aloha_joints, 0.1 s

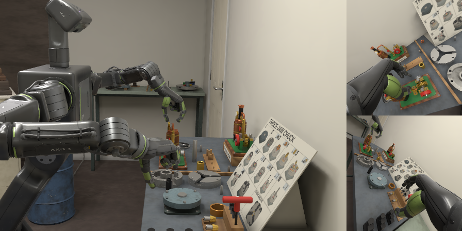R joints 101 107 -103 121 131 -43 -54, 362 -335 201, 28 30 -91, 61 68 41, 66, tips 15 6 124, 24 87 125, 7 87 125, -10 40 66, -21 39 59. L joints 71 77 -58 134 65 -83 60, 405 288 206, -1 -2 -100, -100 -8 1, 31, tips 15 -24 124, 23 -70 125, 6 -70 125, -10 -40 66, -21 -39 60. Torso joints 449. Base. Camera 354 -1243 546, 3 98 -21, 100 -3 3
[1.236, 1.349, -1.019, 2.334, 1.137, -1.441, 1.041, 0.33, 0.015, -0.024, 0.124, 0.023, -0.070, 0.125, 0.006, -0.070, 0.125, -0.010, -0.040, 0.066, -0.021, -0.039, 0.060, 1.769, 1.873, -1.796, 2.116, 2.293, -0.751, -0.948, 0.69, 0.015, 0.006, 0.124, 0.024, 0.087, 0.125, 0.007, 0.087, 0.125, -0.010, 0.040, 0.066, -0.021, 0.039, 0.059, 0.449, 0.000, 0.000, 0.000]

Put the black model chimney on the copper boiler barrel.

[1.238, 1.135, -1.082, 2.398, 0.993, -1.634, 1.309, 0.33, 0.015, -0.024, 0.124, 0.023, -0.070, 0.125, 0.006, -0.070, 0.125, -0.010, -0.040, 0.065, -0.021, -0.039, 0.060, 1.769, 1.873, -1.797, 2.115, 2.294, -0.751, -0.950, 0.69, 0.015, 0.006, 0.124, 0.024, 0.088, 0.125, 0.007, 0.087, 0.125, -0.010, 0.040, 0.066, -0.022, 0.039, 0.059, 0.449, 0.000, 0.000, 0.000]
